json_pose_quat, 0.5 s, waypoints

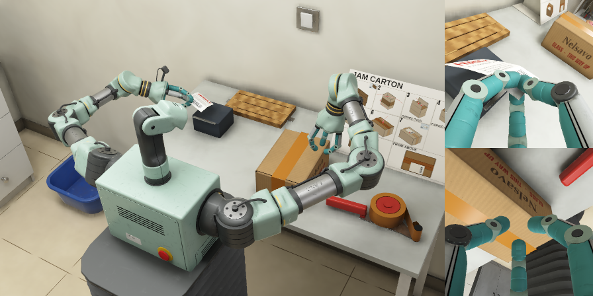R 547 -223 193, -8 20 -98, -96 -27 3, 24, tips 0 -20 147, 17 10 147, -17 10 147. L 586 318 172, 47 -81 -37, -42 -57 71, 0, tips 0 5 145, 8 -1 146, -4 -5 146. Base. Camera -724 -737 1380, 62 44 -65, 52 -85 -7
{"right": {"position": [0.547, -0.223, 0.193], "rotation": [0.054, -0.792, 0.600, 0.094], "gripper": 0.024, "thumb": [0.000, -0.020, 0.147], "index": [0.017, 0.010, 0.147], "middle": [-0.017, 0.010, 0.147]}, "left": {"position": [0.586, 0.318, 0.172], "rotation": [0.459, 0.823, -0.076, 0.326], "gripper": 0.000, "thumb": [0.000, 0.005, 0.145], "index": [0.008, -0.001, 0.146], "middle": [-0.004, -0.005, 0.146]}, "base": [0.000, 0.000, 0.000]}

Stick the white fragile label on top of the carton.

{"right": {"position": [0.590, -0.128, 0.216], "rotation": [0.002, -0.725, 0.689, 0.011]}, "left": {"position": [0.568, 0.213, 0.209], "rotation": [0.469, 0.823, -0.061, 0.314], "gripper": 0.028, "thumb": [0.000, -0.016, 0.130], "index": [-0.020, 0.012, 0.123], "middle": [0.021, 0.013, 0.123]}}
